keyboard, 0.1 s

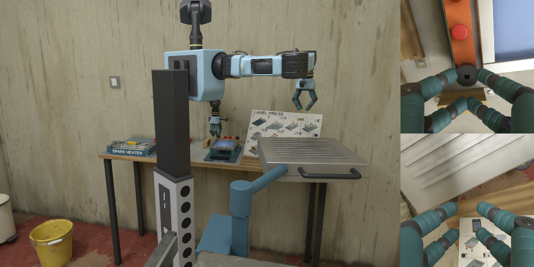R 482 211 1299, 0 100 0, -85 0 53, 21, tips 19 -18 131, 19 18 131, -19 18 131, -19 -18 131. L 96 479 1842, 0 100 0, -41 0 -91, 18, tips 19 17 130, 19 -18 131, -19 -5 125, -19 4 126. Base. Camera 1426, 0 25 97, 100 2 0

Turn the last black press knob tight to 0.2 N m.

R> x1 L> d3 w2 e12 x14
